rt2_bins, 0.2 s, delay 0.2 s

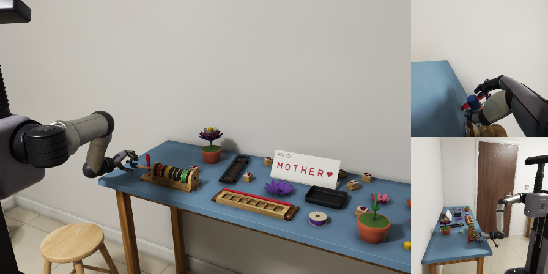R 603 52 46, 68 -28 -67, 71 1 71, 36, tips 12 15 104, 20 63 105, 5 64 106, -9 34 56. Base. Camera -546 -1046 740, 79 50 -35, 52 -85 -5

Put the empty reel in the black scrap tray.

0 123 115 134 148 125 113 176 128 129 127 128 127 128 128 127 128 128 128 128 128 128 128
